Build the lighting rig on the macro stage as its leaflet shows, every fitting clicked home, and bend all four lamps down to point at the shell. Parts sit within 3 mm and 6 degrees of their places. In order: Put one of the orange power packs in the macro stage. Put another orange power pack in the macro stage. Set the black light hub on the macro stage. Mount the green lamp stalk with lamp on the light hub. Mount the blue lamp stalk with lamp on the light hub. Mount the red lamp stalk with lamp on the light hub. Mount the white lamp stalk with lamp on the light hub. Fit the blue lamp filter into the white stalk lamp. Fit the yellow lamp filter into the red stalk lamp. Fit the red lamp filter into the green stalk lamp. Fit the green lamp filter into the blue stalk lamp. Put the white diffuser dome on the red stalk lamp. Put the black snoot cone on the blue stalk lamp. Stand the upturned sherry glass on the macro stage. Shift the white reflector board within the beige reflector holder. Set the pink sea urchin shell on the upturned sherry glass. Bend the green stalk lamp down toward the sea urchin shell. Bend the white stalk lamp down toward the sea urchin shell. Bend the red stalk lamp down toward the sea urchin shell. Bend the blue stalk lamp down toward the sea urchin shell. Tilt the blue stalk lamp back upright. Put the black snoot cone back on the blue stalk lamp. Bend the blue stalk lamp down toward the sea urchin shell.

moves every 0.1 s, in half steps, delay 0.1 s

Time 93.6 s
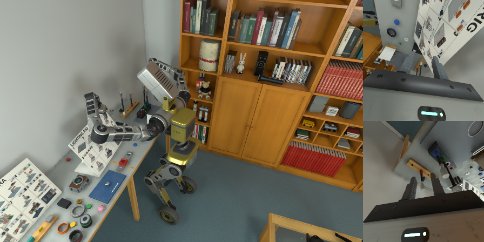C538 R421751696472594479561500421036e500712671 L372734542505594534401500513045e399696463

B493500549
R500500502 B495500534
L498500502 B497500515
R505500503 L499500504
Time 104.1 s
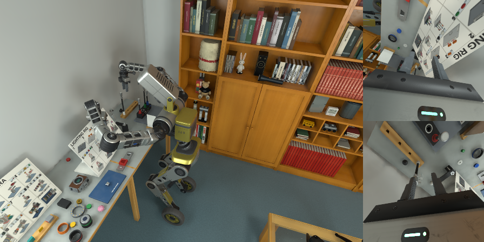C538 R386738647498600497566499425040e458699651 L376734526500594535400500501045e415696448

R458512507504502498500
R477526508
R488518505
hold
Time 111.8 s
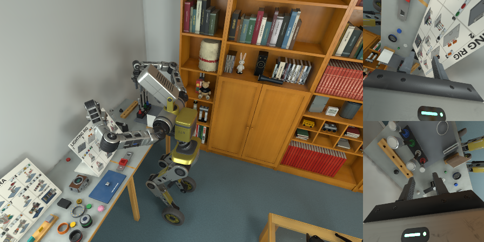C538 R417736642500600500582500443046e485693663 L376734526500594535400500501045e415696448

R495524388500440500500
R495526388498440500500
R495530390498440498500
R497534392500440500500e441492463
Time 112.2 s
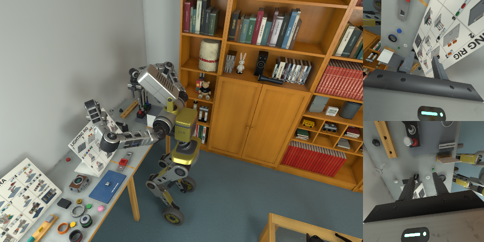C538 R416741618500600501599500484046e475692659 L376734526500594535400500501045e415696448

R499538394500438500500e440494459
R499542396498436500500
R501548398498436500500
R504550399498438500500
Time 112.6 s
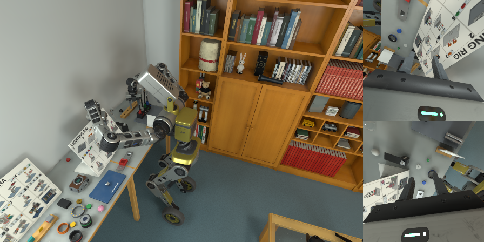C538 R415749595500600501596500530046e462691650 L376734526500594535400500501045e415696448

R504552401498438500500
R504556403498436500500
R506562407500438500500
R506566409500440500500
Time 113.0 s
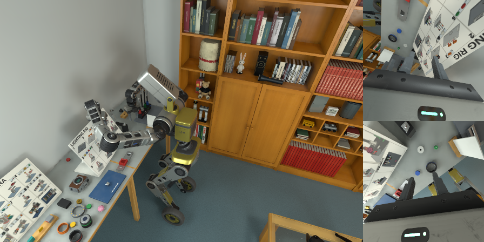C538 R416761574500600500571500570046e448696638 L376734526500594535400500501045e415696448

R506576425498450500500
R504592448498464502500
R502604472500480502500
R499606490e480552476
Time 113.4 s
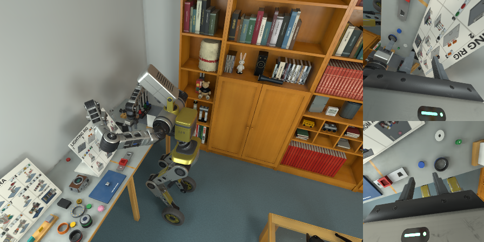C538 R418777558500600500541500591046e437705625 L376734526500594535400500501045e415696448

R500592498e487546485
R500572502498500500500e494536495
R500546502
R500520500
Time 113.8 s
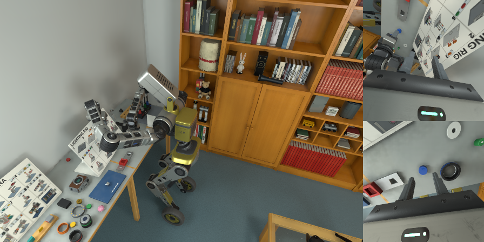C538 R418797556500600500538500593046e434715621 L376734526500594535400500501045e415696448

R500504500
hold
hold
R498522500
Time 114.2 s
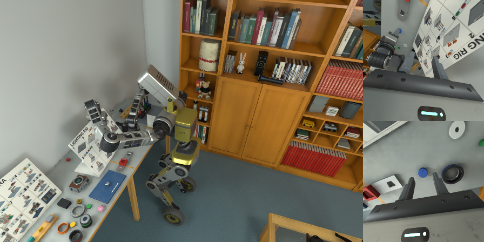C538 R418800557500600500538500593046e434716621 L376734526500594535400500501045e415697448

R498542498
R498544498
R498534498
R500518500
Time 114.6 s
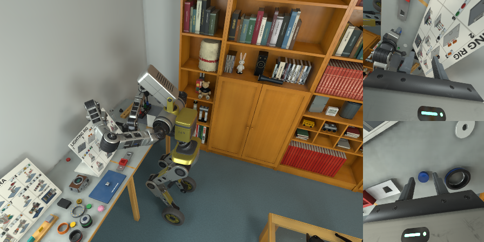C538 R417807556500600500538500593046e433720620 L375734526500594535400500501045e415697448

hold
hold
R500500500500502500460
R500500500500502500460
R500500500500500500460
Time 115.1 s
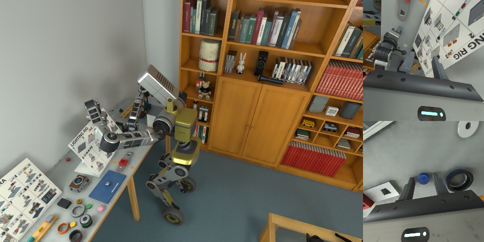C538 R417809556500600500538500592044e433722619 L376734526500594535400500501045e415697448

R500500500500500500490
R500496500500500500490
R500476500500502500490
R500450500500504500500
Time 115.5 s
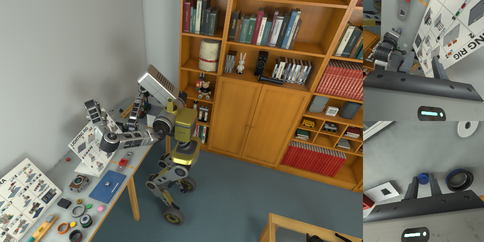C538 R417808556500600500539500592028e433722619 L376734526500594535400500501045e415697448

R500424500500510500500
R500406502500518500500
R501396512500522500500
R500396524500526500500
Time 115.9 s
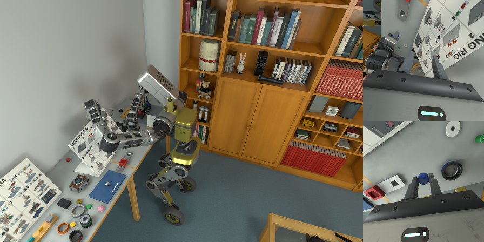C538 R417794556500600500546500589028e435713622 L376734526500594535400500501045e415697448

R500408546500528500500
R502422570500530498500
R501438588500530498500
R500448596502530498500e556468570
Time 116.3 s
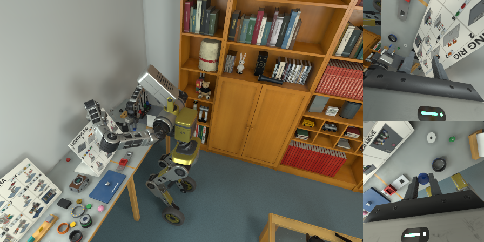C538 R417774566499600499563501578028e442702632 L376734526500594535400500501045e415697448

R500454598502530498500
R502454598500530500500
R502454598500530500500
R500450598500530500500
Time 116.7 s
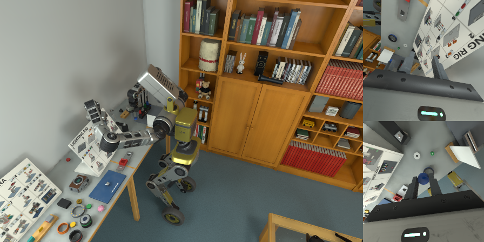C538 R418763587500600500579500562028e455697648 L375734526500594535400500501045e415696448

R500452598502530500500
R500452598502530500500
R500452598502530498500
R500452598500530498500
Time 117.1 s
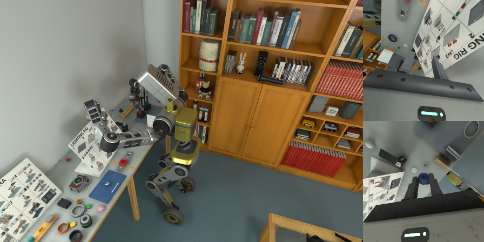C538 R418752608499600500590501543028e470696658 L376734526500594535400500501045e415696448

R500454598500530500500
R502452600502530500500e546496516
R502452600502530500500e539492511
R500452598500530500500
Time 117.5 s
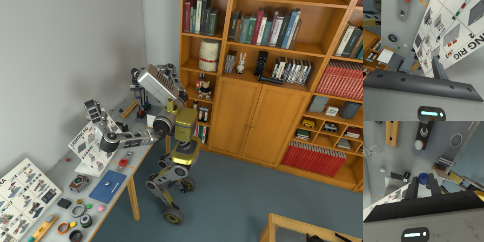C538 R418742629500600499598500521028e481696664 L376734526500594535400500501045e415696448

R500454598500532500500
R500460592502530500500
R500486566502520500500
R499514538502512500500
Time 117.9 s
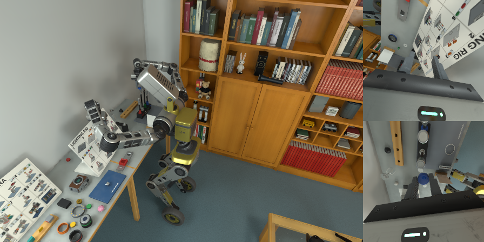C538 R418732650500600499600500499028e486696665 L376734526500594535400500501045e415696448

R500520518
hold
hold
R500500498
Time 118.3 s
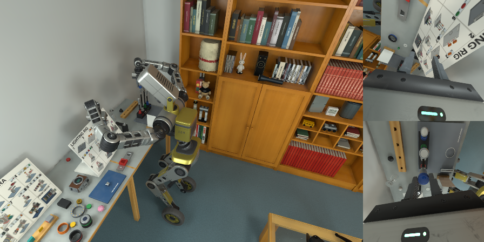C538 R418734655500600500600500493028e487697666 L376734526500594535400500501045e415696448

hold
R500508498
R498516498
R498520500
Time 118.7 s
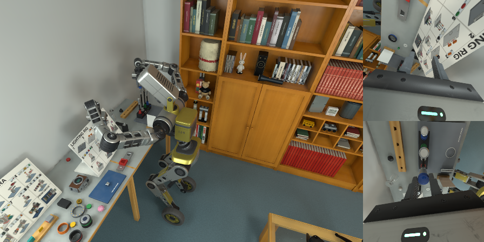C538 R418736655500600500600500494028e487698666 L376734526500594535400500501045e415696448

R500518500
hold
hold
hold
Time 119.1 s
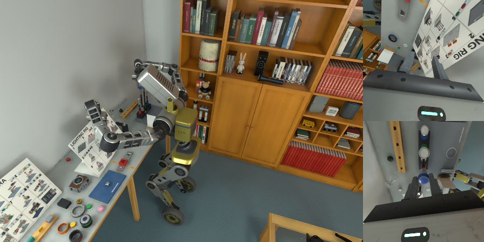C538 R418737655500600500600500494028e488698666 L376734526500594535400500501045e415696448

hold
R500512498
R500518498
R500522500
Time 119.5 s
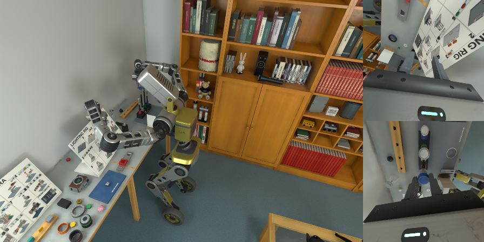C538 R418738655499600500600501494028e488699667 L376734526500594535400500501045e415696448

R498528500
hold
R500526498
hold
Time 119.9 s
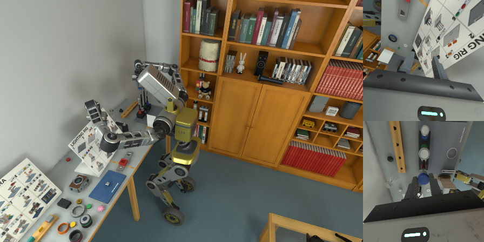C538 R418738655499600501600501494028e488699667 L376734525500594535400500501045e415696448

hold
hold
R500510500
R500498500
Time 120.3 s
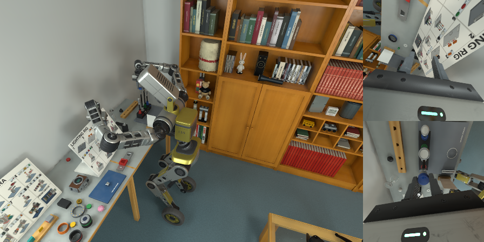C538 R418739655499600501600501494028e488699667 L376734525500594535400500501045e415696448

R500496498
hold
hold
hold
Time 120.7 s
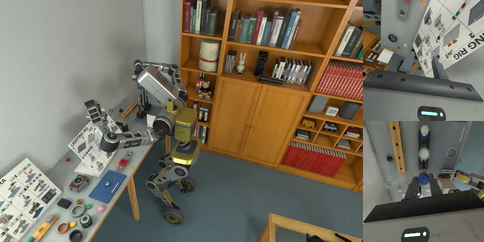C538 R418739655500600500600500494028e488699667 L376734526500594535400500501045e415696448

R500496498500500500515
hold
hold
hold
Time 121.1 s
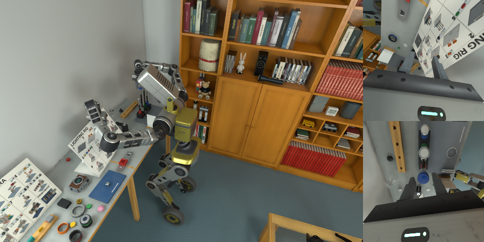C538 R418738655499600500600501494043e488699667 L376734526500594535400500501045e415696448

R500498502
R500488502
R500486502
R502526504
R502572506e511520509
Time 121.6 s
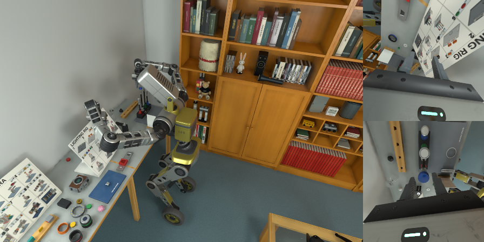C538 R418736655499600500600501494043e487698666 L376734526500594535400500501045e415696448

R503584508
R502564506
R502534502
hold
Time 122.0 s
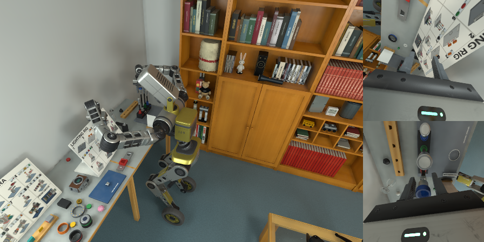C538 R418751656500600500600500494043e489703668 L376734526500594535400500501045e415696448

R498500500
hold
L498500496500498500500
L488500471498490496500
L475498442495478492500
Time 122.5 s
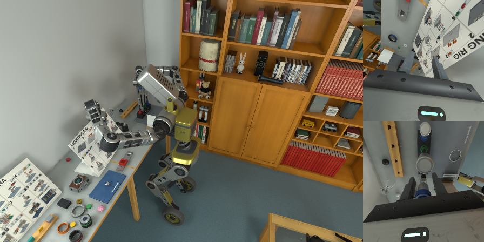C538 R418752656500600500600500494043e490704668 L375734525500594535400500500045e415696448

L463498417493468491500
L456498401493464491500
L453498396491462491500e518506478
L453498394491460489500
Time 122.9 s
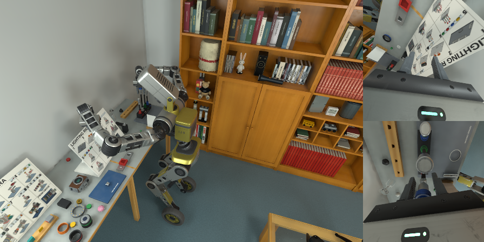C538 R418752656500600500600500494043e490704668 L368733509499595531402506479045e418699443

L453496396491458491500
L451498396491458491500
L451498394491460493500
L453498394491460493500
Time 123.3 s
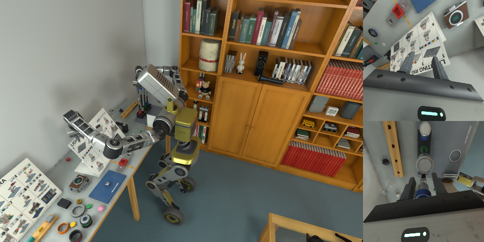C538 R418752656500600500600500494043e490703669 L358733487498597525414511451045e420700441

L457500393491458493500e497494508
L461502393492458495500e493492511
L469506390492458495500e493494511
L477514388492458495500
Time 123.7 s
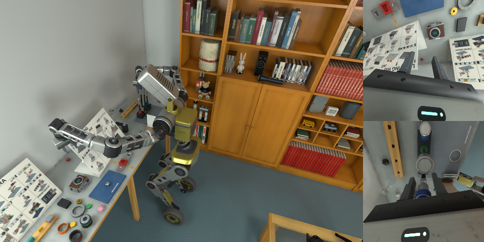C538 R418752656500600500600500494043e490703669 L349733464497598519433512426045e419700442

L488520387492460497500
L499526388492462497500
L511532389494462497500
L519536392494464499500
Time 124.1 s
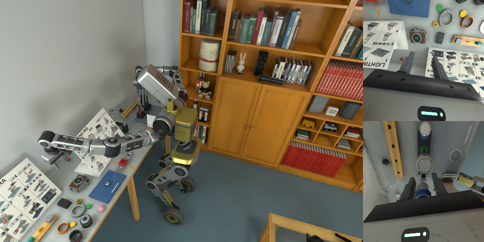C538 R418752656500600500600500494043e490703669 L346737440496599513459510410045e418701443

L527542395494466499500
L532544401494466499500
L534550405494464499500
L533558409494460501500
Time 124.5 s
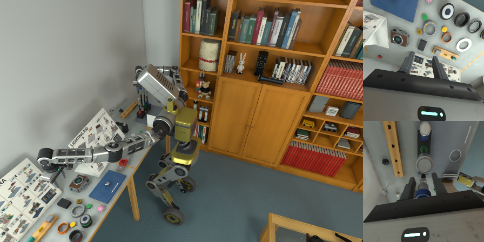C538 R418752656500600500600500494043e490703668 L352745417495600508484507402045e421705438

L528572421492452501500
L521586438492444501500
L513594461492440503500
L506596477492440505500
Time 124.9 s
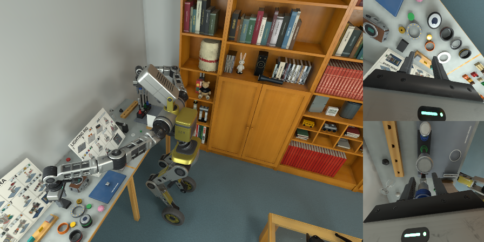C538 R418752656500600500600500494043e490703669 L358760401493600501519502402045e426712433

L503598488493440507500
L499598494493438507500
L500596498495440508500
L498590498495446508500
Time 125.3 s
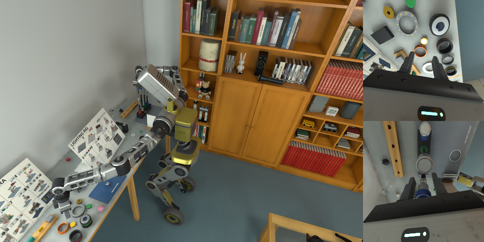C538 R418752656500600500600500494043e490703669 L359781397491599491560499420045e430719429

L500576498497464506500
Re500500500 L498556500498484504500e492520505
L500530500
L502510498
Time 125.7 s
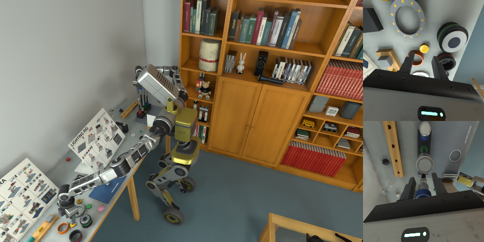C538 R418752656500600500600500494043e490703668 L358798397490598486579500439045e429723430

hold
hold
L477498494500508500500
L455496488500516498500
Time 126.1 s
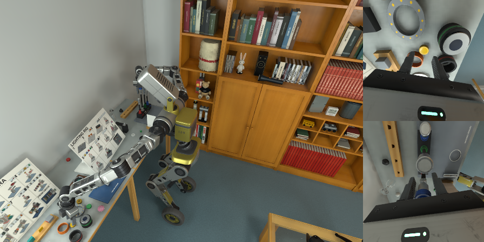C538 R418752656500600500600500494043e490703668 L359799397489598486579500439045e429724430

L465488493500524500500
L504478502500534500500
L528484502500530500500
L528512504500518500500
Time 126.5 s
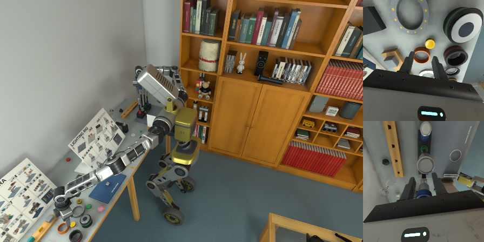C538 R418752656500600500600500494043e489703668 L354797395488599488568500426045e423724434

L518524504500508500500
L508514501
hold
hold
